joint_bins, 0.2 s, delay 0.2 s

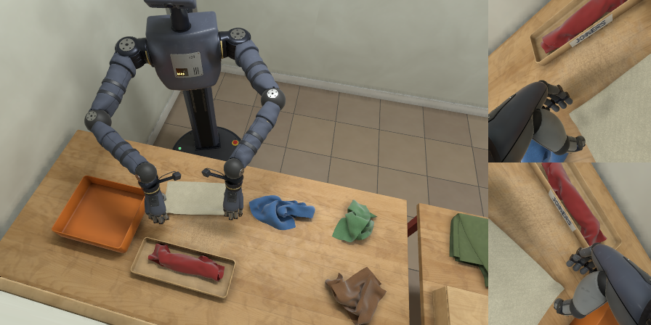R joints 76 26 -81 68 64 -73 42, 653 -142 75, -30 0 -95, 95 3 -30, 60, tips 15 9 124, 21 84 126, 4 84 125, -13 85 121, -28 87 109. L joints 86 21 -99 60 82 -61 30, 669 122 76, -29 6 -95, -93 22 30, 60, tips 15 -9 124, 21 -84 125, 4 -84 126, -12 -85 122, -28 -87 109. Torso joints 680. Base. Camera 1193 130 1219, -53 5 -85, 11 99 -1

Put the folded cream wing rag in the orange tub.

127 132 130 136 130 137 107 161 128 128 128 128 128 128 128 128 128 128 128 128 128 128 128 127 139 132 148 127 136 112 161 128 128 128 128 128 128 128 128 128 128 128 128 128 128 128 128 128 128 128
